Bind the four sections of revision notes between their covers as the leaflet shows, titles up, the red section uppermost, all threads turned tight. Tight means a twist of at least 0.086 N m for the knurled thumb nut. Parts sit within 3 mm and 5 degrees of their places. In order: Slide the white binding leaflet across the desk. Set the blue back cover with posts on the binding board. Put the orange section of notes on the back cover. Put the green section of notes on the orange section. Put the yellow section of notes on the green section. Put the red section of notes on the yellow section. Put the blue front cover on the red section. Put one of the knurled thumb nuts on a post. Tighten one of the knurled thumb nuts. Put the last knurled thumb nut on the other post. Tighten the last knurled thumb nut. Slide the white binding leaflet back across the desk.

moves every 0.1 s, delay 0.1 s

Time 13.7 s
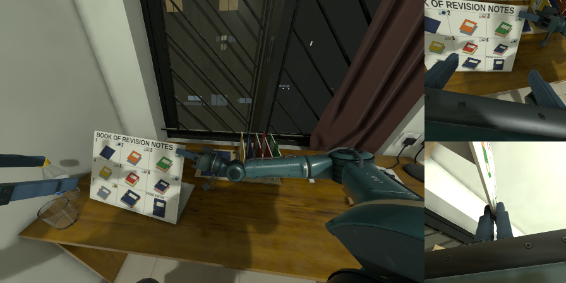C534 R466578351406487532478450416015e589564317 L424550297531563572590506457110e370564215

hold
hold
hold
R501500500
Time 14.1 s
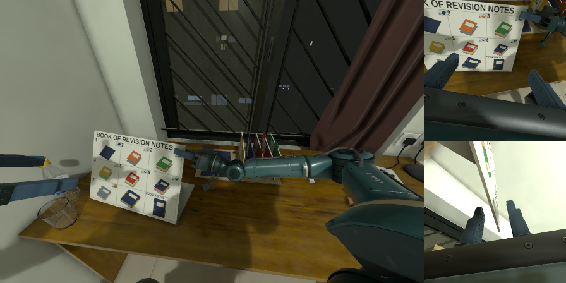C534 R466578351406487532478450416036e589564317 L424550297531563572590506457110e370564215

R506502499
R513504496500501499500
R524505492
R532503488500500500497
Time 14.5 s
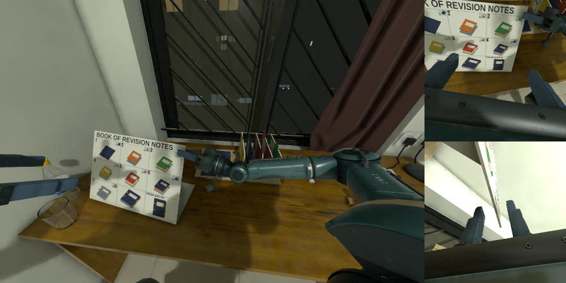C534 R472579349407488533477450417036e594563314 L424550297531563572590506457110e370564215

R537494486
R537481486501500500497
R535470487
R530466489
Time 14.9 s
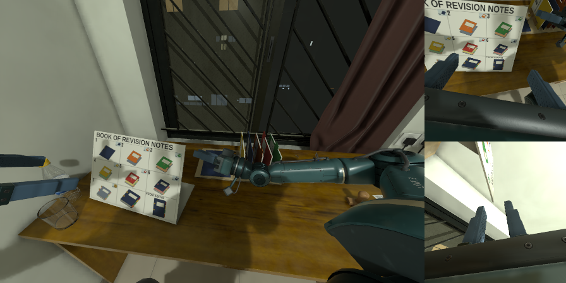C534 R488572344407488534476451416030e607556304 L424550297531563572590506457110e370564215

R522472492500499501500
R514481494
R507490497
R502496499500500500500
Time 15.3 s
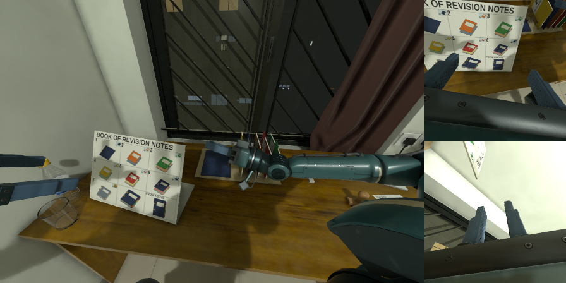C534 R495563341406487533477450416030e614550297 L424550297531563572590506457110e370564215

hold
hold
hold
R500501501500500499500
R498505504501501497500
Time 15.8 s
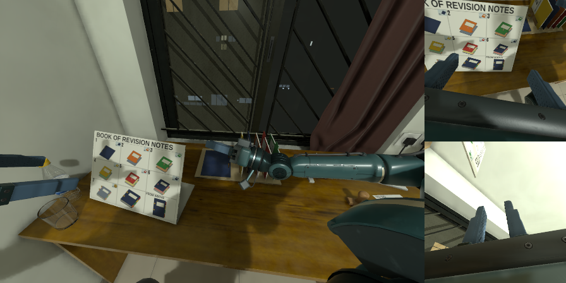C534 R495564341406488533477450416030e614550297 L424550297531563572590506457110e370564215

R497509509502501494500
R496515514502501490500
R495520518503502486500
R494524521503502482500
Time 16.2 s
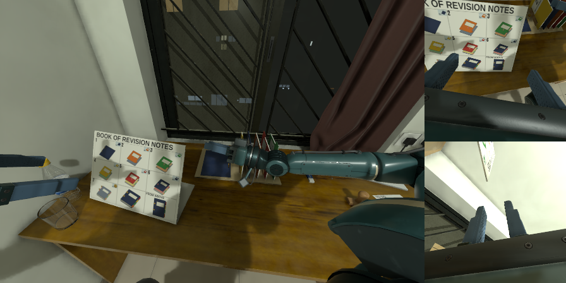C534 R493569347406500535469457415030e612551299 L424550297531563572590506457110e370564215

R496527524503501479500e490499514
R498529526504500476500
R500530527504499474500
R503530527503498473500
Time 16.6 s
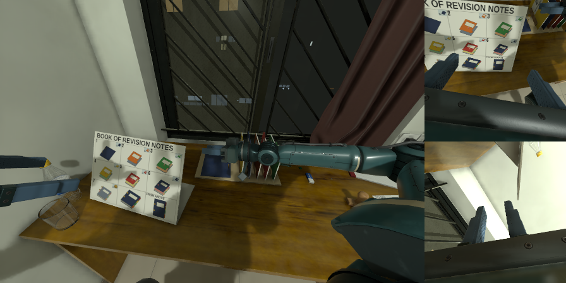C534 R491583357411529535457475413030e607552305 L424550297531563572590506457110e370564214

R506528524502496473500
R509525520501494473500
R511521517500492472500
R512516513498491473500
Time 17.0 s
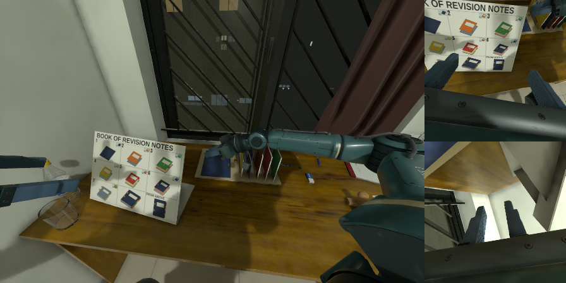C534 R495593366426561529460495409030e600550312 L424550297531563572590506457110e370564214

R513512508497491476500e481498515
R514508504496490478500
R514504501496489480500
R512499499495489483500
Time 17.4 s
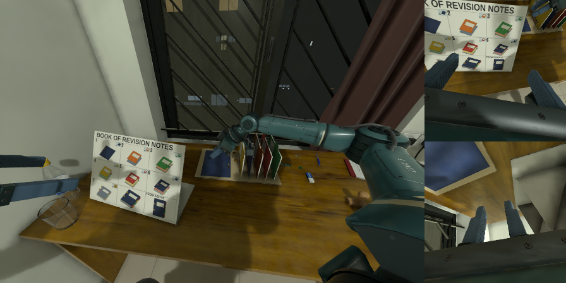C534 R500596369447583516474502404030e592548318 L424550297531563572590506457110e370564215

R511497497495490485500
R510496497495491488500
R508496496496493491500
R506496497497495494500
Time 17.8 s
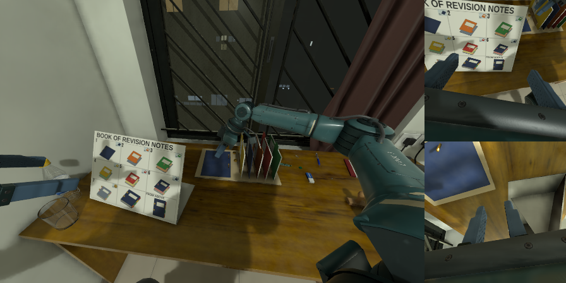C534 R505595367461592504487499401030e587545321 L424550297531563572590506457110e370564215

R504497498498497496500
hold
hold
hold
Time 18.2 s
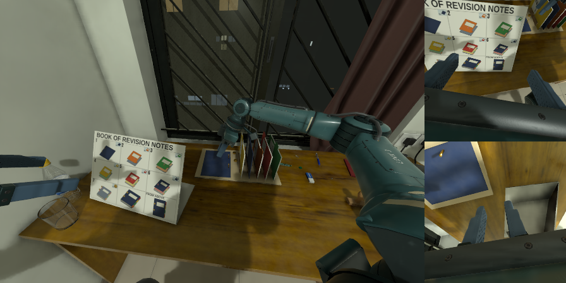C534 R506594367465594501490497401030e586544322 L424550297531563572590506457110e370564215

R501501501501499498500
R502502502502498495500
R503504504503497491500
R504507506504495487500
R506511508505494484500
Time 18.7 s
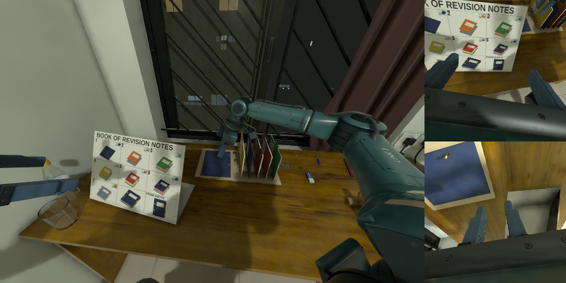C534 R507595368474596503493501400030e582543324 L424550297531563572590506457110e370564215

R507514511505494483500
R508517514504494483500
R509518516504494483500
R510520517504494483500
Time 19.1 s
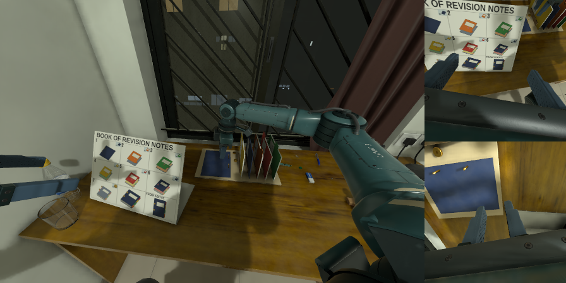C534 R509601372494600508502508400030e575542326 L424550297531563572590506457110e370564215

R510520518503494483500
R510521518502494482500
R509520518502494482500
R509519518502494482500
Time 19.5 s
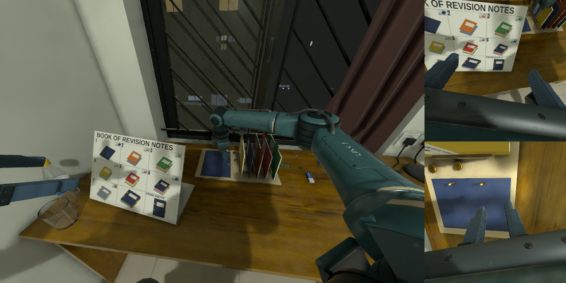C534 R514610381522597513515510402030e560545330 L424550297531563572590506457110e370564215

R509517516502494483500
R508515514501495483500
R507512512501495483500
R506508509500495483500
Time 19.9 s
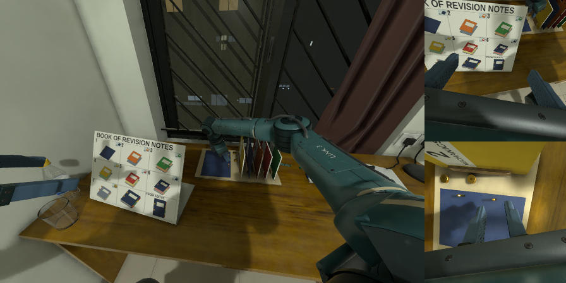C534 R517617388544588518525506404030e546549330 L424550297531563572590506457110e370564215

R505505507500495484500
R503504504500497489500
R502505501500498493500
hold
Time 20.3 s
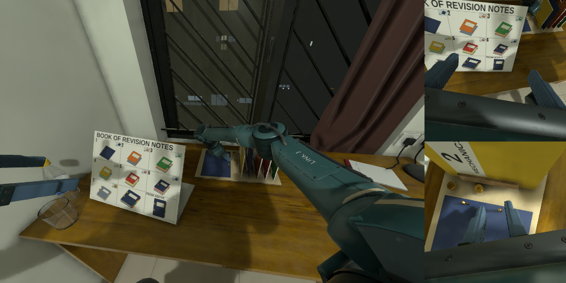C534 R520620390560578520532500405030e537553329 L424550297531563572590506457110e370564215

hold
hold
R500505500
R501511500
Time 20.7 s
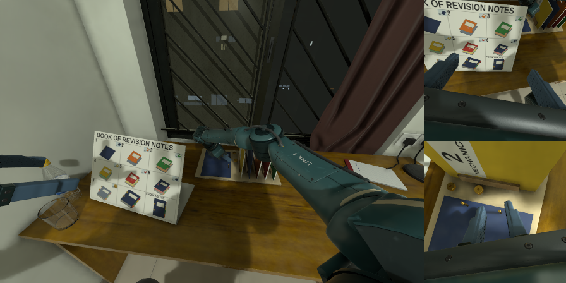C534 R520621390561577521532500405030e536554328 L424550297531563572590506457110e370564215

R501516499
R502519499500501499500
R504520500
R504519501500500500500
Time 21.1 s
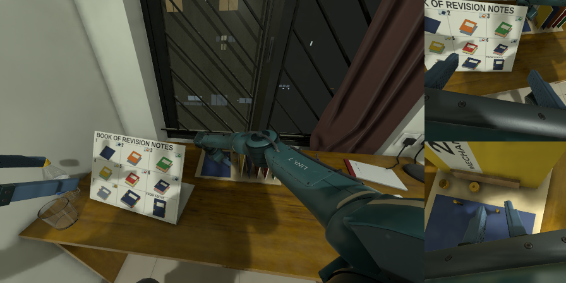C534 R520628390561576520532500405030e534559327 L424550297531563572590506457110e370564215

R504515502
R503511502
R501506500
R500502500
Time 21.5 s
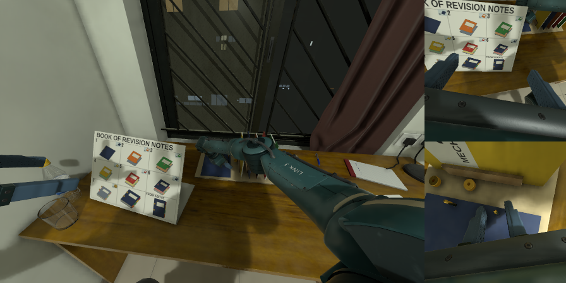C534 R522633390561576520532500405030e532562326 L424550297531563572590506457110e370564215

hold
R500500500500500500470
hold
hold
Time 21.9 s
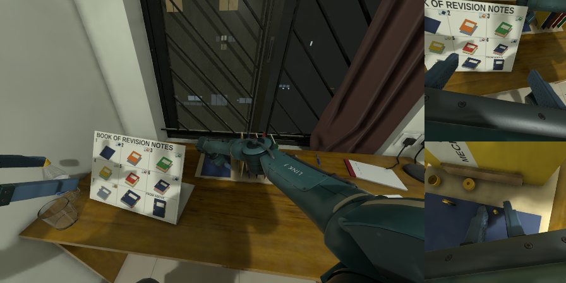C534 R522633390561577520532500405017e532562326 L424550297531563572590506457110e370564215

hold
hold
hold
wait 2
R500493500
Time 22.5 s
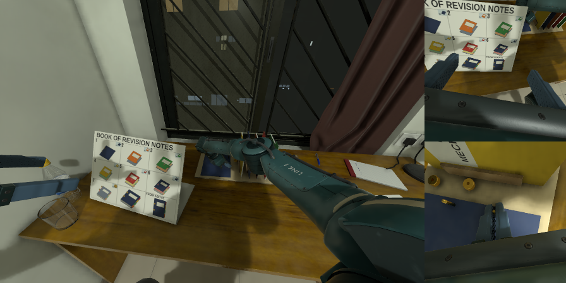C534 R522633390561576520532500405004e532562326 L424550297531563572590506457110e370564215

R500486501501499500500
R499486503501494501500e514483508
R497491504500489500500e516485505
R496495506500485500500e515488505
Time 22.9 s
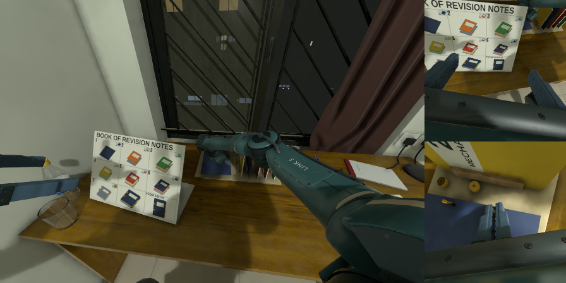C534 R521628391559576526540500408004e538557328 L424550297531563572590506457110e370564215

R495498507500482500500e517491504
R495500507500481500500
R494500507500481500500
R494500508500481500500
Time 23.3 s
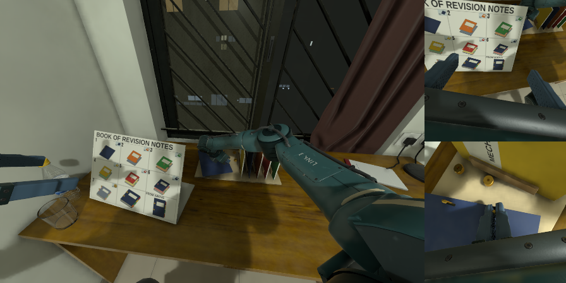C534 R519628394550576541563500422004e544553329 L424549297531563572590506457110e370564215

R494499508500480501500
R494499507500480501500
R495500507500481500500
R494500507500481500500
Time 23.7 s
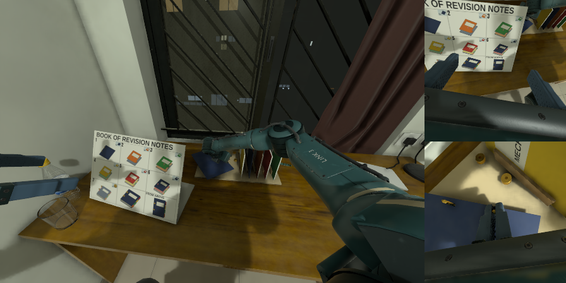C534 R516628397536577553583500444004e551551330 L424549297531563572590506457110e370564215

R494499507501481500500
R494499507501481500500e513494500
R494500507500481500500e513493499
R494500507500481500500
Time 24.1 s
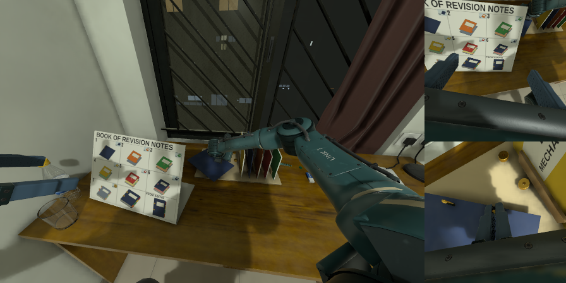C534 R514628401520576561595500469004e557549330 L424550297531563572590506457110e370564215

R494500506500481501500
R495499507500481501500
R495499507500481500500
R494500506500481500500
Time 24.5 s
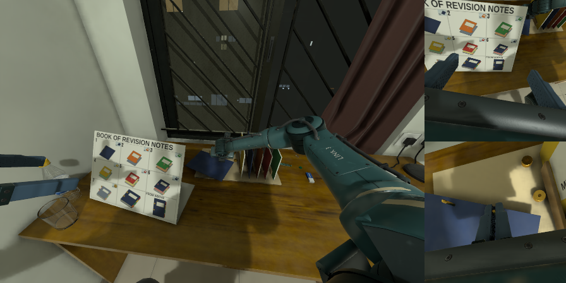C534 R511628403502576564600500497004e563548329 L424550297531563572590506457110e370564215

R494500506500481500500
R495499506500481500500
R494499506501481500500
R494500506500481500500
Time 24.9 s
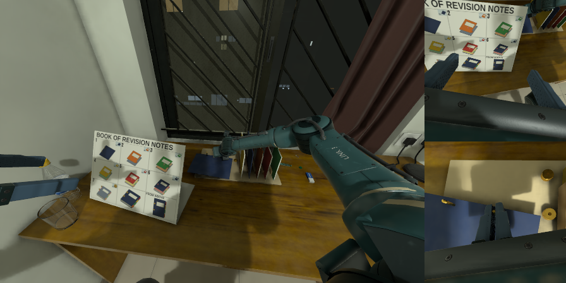C534 R509628406484576563597500526004e566547329 L424550297531563572590506457110e370564215

R494500506500481500500e504503499
R495499506500482500500e503503499
R496501504500484500500
R497504504500489500500
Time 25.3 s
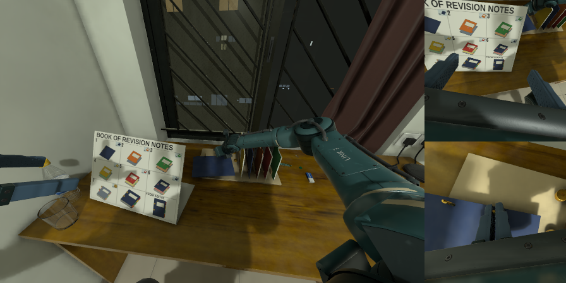C534 R507628408470577557588500547004e567548328 L424550297531563572590506457110e370564215

R498509502500494500500
R499512500
R500510500
R500506500
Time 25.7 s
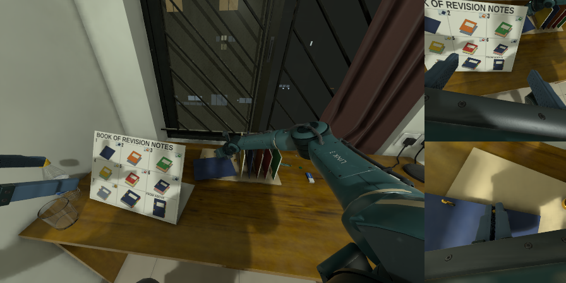C534 R506633409465577554584500554004e566552328 L424550297531563572590506457110e370564215

hold
hold
hold
R500500500500500500524
hold
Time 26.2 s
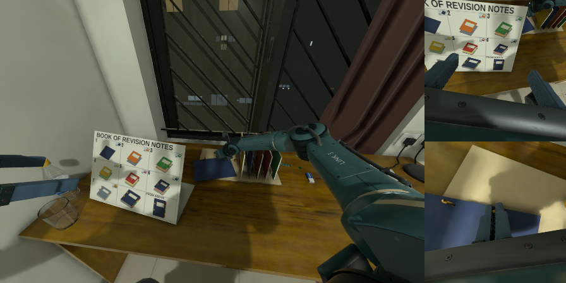C534 R506633409465576554584500554005e566552328 L424550297531563572590506457110e370564215

R500500499
hold
hold
hold
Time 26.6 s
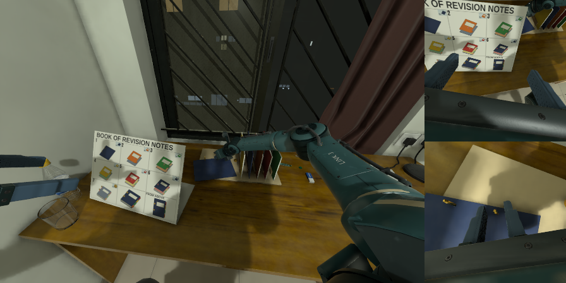C534 R506633409465576554584500554028e566552328 L424550297531563572590506457110e370564215

R500495500
R500488500
R501476500500501500500
R502463500499502500500
R505453499498504500500e514470497 Le500500501
